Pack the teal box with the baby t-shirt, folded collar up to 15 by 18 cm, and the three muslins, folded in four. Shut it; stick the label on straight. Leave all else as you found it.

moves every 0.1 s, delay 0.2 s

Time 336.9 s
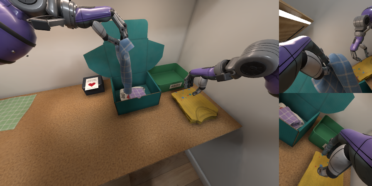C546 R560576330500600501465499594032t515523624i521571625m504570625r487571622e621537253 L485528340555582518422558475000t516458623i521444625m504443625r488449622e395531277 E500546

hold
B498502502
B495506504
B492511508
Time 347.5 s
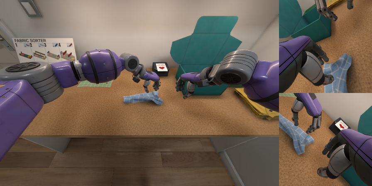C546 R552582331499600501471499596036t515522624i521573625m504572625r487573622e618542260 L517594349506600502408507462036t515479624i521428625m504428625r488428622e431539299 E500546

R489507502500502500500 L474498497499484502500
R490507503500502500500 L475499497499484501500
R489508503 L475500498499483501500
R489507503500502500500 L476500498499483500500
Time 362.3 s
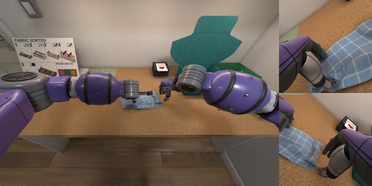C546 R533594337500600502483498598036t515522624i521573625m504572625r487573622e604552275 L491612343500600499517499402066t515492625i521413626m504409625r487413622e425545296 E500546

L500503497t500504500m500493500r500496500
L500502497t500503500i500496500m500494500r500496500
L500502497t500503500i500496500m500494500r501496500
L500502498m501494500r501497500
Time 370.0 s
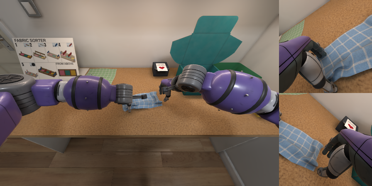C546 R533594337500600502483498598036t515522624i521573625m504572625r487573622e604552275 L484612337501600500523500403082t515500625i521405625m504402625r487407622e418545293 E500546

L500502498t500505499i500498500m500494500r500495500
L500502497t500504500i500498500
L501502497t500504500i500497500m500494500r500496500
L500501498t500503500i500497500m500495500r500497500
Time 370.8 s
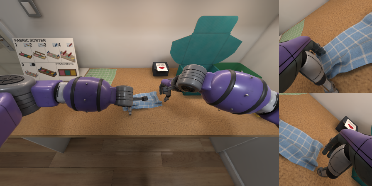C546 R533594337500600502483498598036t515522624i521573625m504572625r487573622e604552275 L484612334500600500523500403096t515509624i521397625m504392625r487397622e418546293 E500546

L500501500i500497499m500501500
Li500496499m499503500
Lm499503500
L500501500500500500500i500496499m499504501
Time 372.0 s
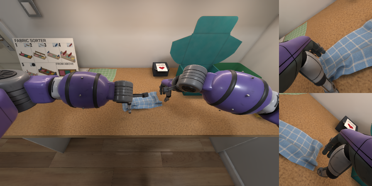C546 R534594336500600501483499598036t515522624i521573625m504572625r487573622e605552274 L484604334500600500523500403096t515508624i521397625m504397625r487396622e417541293 E500546

R511494497 L503490502500517500500t500496500i500504500m500505500r500504500e491489496
R511493496500498500500 L505492503500517500500t500497500i500503500m500505500r500504500e493489497
R510493496 L505493504500517500500t500497500i500504500m500505500
R509492496500498500500 L506494505500517500500t500497500i500504500m500505500r500504500
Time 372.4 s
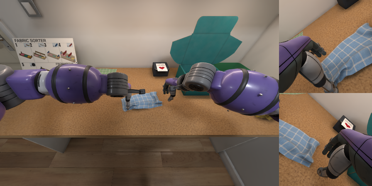C546 R538592335499600502482498598036t515522624i521573625m504572625r487573622e608550271 L485598334500600500503500400087t515503625i521403626m504399625r487400622e413537291 E500546

R509492496500497500500 L507494505501517500500t500497500i500504500m500505500r500504500
R509492496500497500500 L508495505501517499500t500497500i500504500m500505500r500504500
R510491496500498500500 L509496506500518499500t500497500i500504500m500505500r500504500
R510491496500498500500 L510497506500517500500t500497500i500504500m500505500r500504500
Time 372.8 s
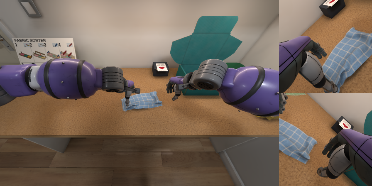C546 R542588333499600502478498598036t515522624i521573625m504572625r487573622e612547268 L488595336500600500478500402077t515499625i521408626m504406625r487407622e410534290 E500546

R510491496500498500500 L511498506500517500500t500496500i500504500m500505500r500504500e503495502
R509492497499497500500 L511499506500518500500i500504500m500505500r500505500e503495502
R509492497499497500500 L511499506500518500500t500496500i500504500m500505500r500505500e504494503
R510493498500498500500 L511500505500517500500i500504500m500505500r500505500
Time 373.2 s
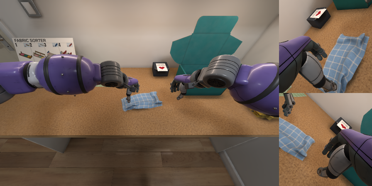C546 R547585332500600502475498597036t515522624i521573625m504572625r487573622e615544264 L492594338500600500454500411068t515496625i521413626m504412625r487412622e410533290 E500546

R511493498500498500500 L512500505500517500500t500496500i500504500m500505500r500505500
R511493499500498500500 L514500505500517500500t500492500i500505500m500505500r500505500
R511494499500498500500 L515501506500518500500t500496500i500505500m500505500r500505500
R511494499500498500500 L518503507500518499500t500497500i500504500
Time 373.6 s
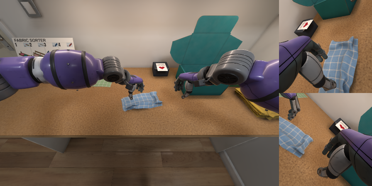C546 R551581331499600501472499596036t515522624i521573625m504572625r487573622e617542260 L497593341500600500433500426058t515492625i521418626m504418625r488418622e413531292 E500546

R512494500500498500500 L519504507500517500500t500496500
R512494500500498500500 L521504507500517500500
R512494500 L522504507501518500500t500498500i500502500m500501500e523507509
R512494501500498500500 L523506507501518500500t500499500i500501500e526509509
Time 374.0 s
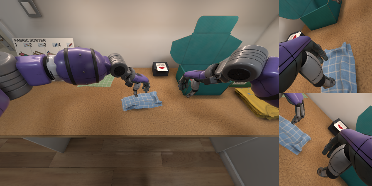C546 R556579330500600501469499595036t515522624i521573625m504572625r487573622e620540257 L504594343500600500416500446048t515486625i521423626m504423625r488423622e419532295 E500546

R512495501 L524507508500517500500t500499500
R510496501500498500500 L521506507500514500500
R508497501 L516504505501511500500
L508502502501507500500
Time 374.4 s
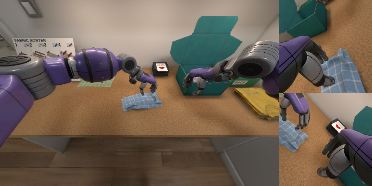C546 R561576331500600501466499594036t515522624i521573625m504572625r487573622e621538253 L514597347500600500405500469044t515484625i521424626m504424625r488423622e431537299 E500546

L503501501
R500500500
L500500500
hold
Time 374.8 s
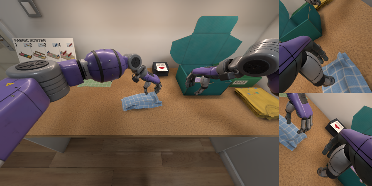C546 R563575331499600501465498594036t515522624i521573625m504572625r487573622e622538252 L518598348500600500402500479044t515483625i521424626m504424625r488423622e437540300 E500546

L507507501
L516517502500501500500
L519525502
L515528501500501500500
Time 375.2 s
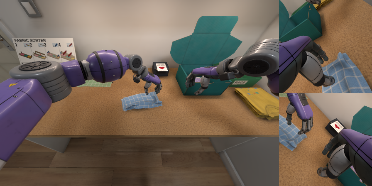C546 R563575331500600501465499594036t515522624i521573625m504572625r487573622e622538252 L520600348501600500402501479044t515483625i521424626m504424625r488423622e438540301 E500546

L508524500
L503516500e506506499
L500508501
L500505500
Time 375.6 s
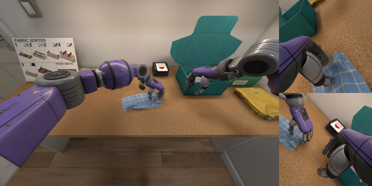C546 R563575331500600501465499594036t515522624i521573625m504572625r487573622e622538252 L526610349500600500402500481044t515483625i521424626m504424625r488423622e446547300 E500546

L500504500
L500504500
hold
hold
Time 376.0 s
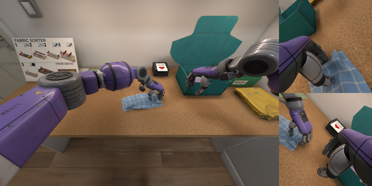C546 R563575331499600501465498594036t515522624i521573625m504572625r487573622e622538252 L526612349500600500402501481044t515483625i521424626m504424625r488423622e447548300 E500546

Lt500499499
hold
L499503499
L497503499i500499500
L496503499
L496503499t500498501i500502500m500501500r500502500
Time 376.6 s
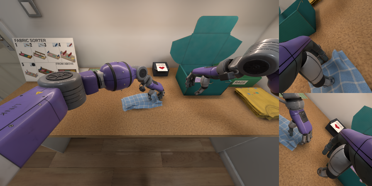C546 R563575331499600501465499594036t515522624i521573625m504572625r487573622e622538252 L525612349500600500402500481044t515483624i521424626m504424625r488423622e446548300 E500546

Lt500497500i500504499r500507500
L497503499t500493499i500507499m500503499
L497503499t501488498i500509499m500505499r500506500
Lt501488498
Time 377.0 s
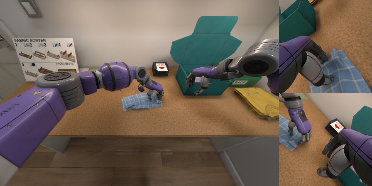C546 R563575331499600501465499594036t515522624i521573625m504572625r487573622e622538252 L524612349500600500402501481039t515479624i521426625m504425625r488427622e445548300 E500546

L498502500t501490498i500506499m500504499r500503500
Lt500493499i500506499m500504500r500504500
L497502499t499509503i500498501m500500501r500498500
L497501499t499509503i500498501m500500501r500498500
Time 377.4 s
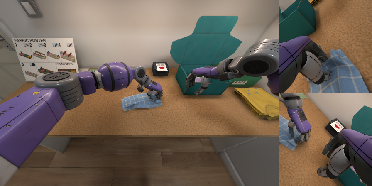C546 R563575331499600501465499594036t515522624i521573625m504572625r487573622e622538252 L524613348501600500402501481020t516467622i521432624m504430624r488432622e444548300 E500546

hold
L497502500t500503501i501501500m500502500r500502500
L496502500t500499500i500501500m500501500r500505500
L496502499t501494499i500504499m500502500
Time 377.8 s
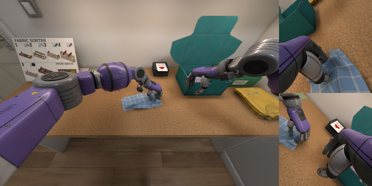C546 R563575331499600501465499594036t515522624i521573625m504572625r487573622e622538252 L523612348501600500402501481024t515471624i521431625m504431625r488431622e444548300 E500546

Lt501489497i500507498m500503499r500504500
L498502500t501490497i500508498
hold
Lt500499500i500501500r500501500
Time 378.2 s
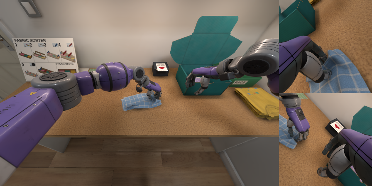C546 R563575331499600501465499594036t515522624i521573625m504572625r487573622e622538252 L522613348501600500402501481012t516463622i521437624m504434624r488436622e443548300 E500546

Lt499504502i500499501
Lt499506502i500497501r500502500
Lm500500501
L500501500t500504501m500500501
Lt500504502i500498501
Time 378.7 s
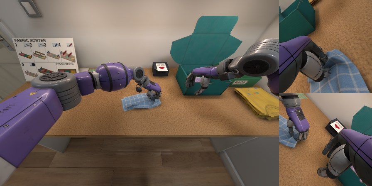C546 R563575331499600501465499594036t515522624i521573625m504572625r487573622e622538252 L522613348501600500402501481010t516462622i521439624m504435624r488437622e443548300 E500546

Lt500504502i500498501
Lt500504501
Lr500501500
hold
L499502499r500500499
L498502499i500501501m500502501r500498500
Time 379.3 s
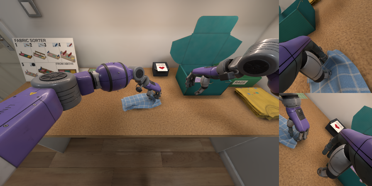C546 R563575331499600501465499594036t515522624i521573625m504572625r487573622e622538252 L522612348501600500402501481014t515465623i521437625m504435625r488439622e443548300 E500546

L497502499t500501500i500499500m500501500r499500500
L497502499t500495499i500503499m500502499r500501500
L497503499t501488497i500507498m500503498r500502500
L497502500i500508498m500503499
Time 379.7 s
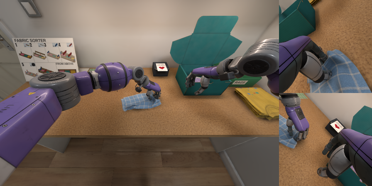C546 R563575331499600501465499594036t515522624i521573625m504572625r487573622e622538252 L521612348501600500402501481016t515467623i521435625m504436625r487439622e442548300 E500546

hold
Lt500497499i500504499m500502500r500501500
L499501500t500497499r500502500
Li500504499m500502500
hold
Lt500497499r500501500
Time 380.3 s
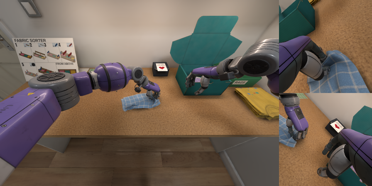C546 R563575331499600501465499594036t515522624i521573625m504572625r487573622e622538252 L521613348501600500402501481002t516456621i521441624m504439624r487441622e441548300 E500546

Lt500496499
Li499504499
Lm500502499
Li500505499r500501500
hold
Lm500502500
Lt500496499
Lr500501500
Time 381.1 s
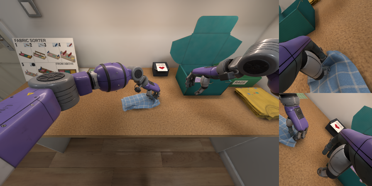C546 R563575331499600501465499594036t515522624i521573625m504572625r487573622e622538252 L521613348501600500402501481001t516456621i521441624m504440624r487443622e441548300 E500546

Lt500495498i499506498m500502499
hold
Lr500501500
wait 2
L499496500
L499490500
L498483500
L497480499
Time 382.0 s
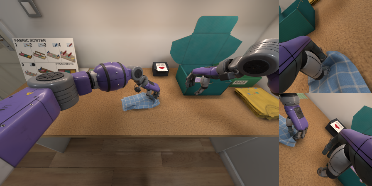C546 R563575331499600501465499594036t515522624i521573625m504572625r487573622e622538252 L520611348500600500402500481000t516456621i520441624m504441624r487444622e441548299 E500546

L495479499500500499500
L494480499501499497500e486489499
L491481498501499495500e479490496
L488481497501498494500
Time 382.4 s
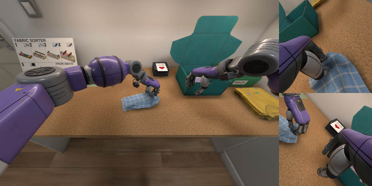C546 R563575331499600501465499594036t515522624i521573625m504572625r487573622e622538252 L519603347502600500402502480000t516456621i520441624m504441624r487444622e438544300 E500546

L485483496501498493500
L484484497501499493500
L482489497501499493500
L481492497501499492500
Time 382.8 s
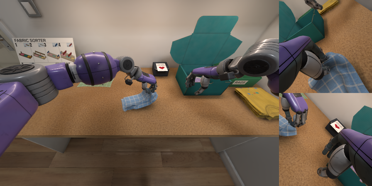C546 R563575331499600501465499594036t515522624i521573625m504572625r487573622e622538252 L514596346511599503403511478000t516456621i520441624m504441624r487444622e428541298 E500546

L479494496502499492500
L478495496502499492500
L477498496502499491500
L478499496502499491500e477510483
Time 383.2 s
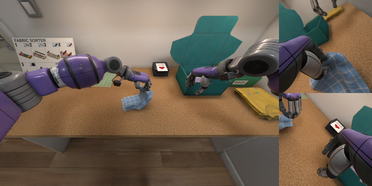C546 R563575331499600501465499594036t515522624i521573625m504572625r487573622e622538252 L506592345521598506405522477000t516456621i520441624m504441624r487444622e417543293 E500546

L478501496502499491500e478511482
L479504495502499491500e480514481
L479509495502499491500
L480510496502499491500
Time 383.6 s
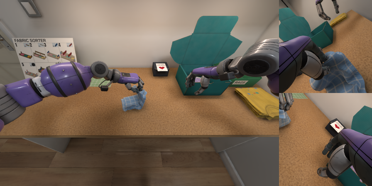C546 R563575331499600501465499594036t515522624i521573625m504572625r487573622e622537252 L497592343534594509409535477000t516456621i520441624m504441624r487444622e407548285 E500546

L484509497501500493500
L489508498501500495500
L495504499
L499502499
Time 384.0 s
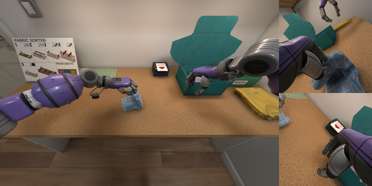C546 R563575331499600501465499594036t515522624i521573625m504572625r487573622e622537252 L490595342544589512414546477000t516456621i520441624m504441624r487444622e401555277 E500546

hold
hold
hold
hold
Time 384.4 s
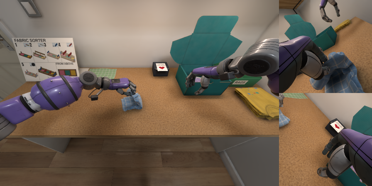C546 R563575331499600501465499594036t515522624i521573625m504572625r487573622e622537252 L489596341545588512415547477000t516456621i520441624m504441624r487444622e400557276 E500546

hold
L497502499501500497500
L493505498502500493500
L489508496502499491500
L488510496503499489500
L488511496503499488500
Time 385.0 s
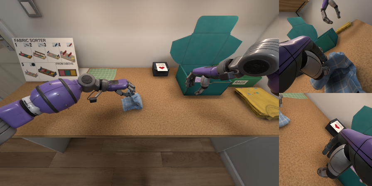C546 R563575331499600501465499594036t515522624i521573625m504572625r487573622e622537252 L488597341551585514418553478000t516456621i520441624m504441624r487444622e399560274 E500546

L489512497503499488500
L489513497503498489500
L490513497503498490500
L493511497503499492500e509521486
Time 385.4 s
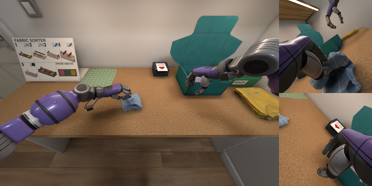C546 R563575331499600501465499594036t515522624i521573625m504572625r487573622e622537252 L483601339564575518428566479000t516456621i520441624m504441624r487444622e399569266 E500546

L496508498502499494500e509518490
L498505499e506510494
L499502500500500499500e502503499
hold
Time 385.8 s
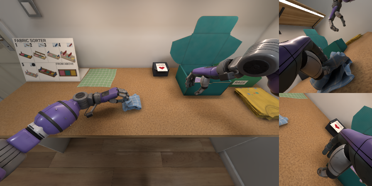C546 R563576331499600501465499594036t515522624i521573625m504572625r487573622e622537252 L481605339571567522436575480000t516456621i520441624m504441624r487444622e402578260 E500546

hold
L500499500
hold
hold
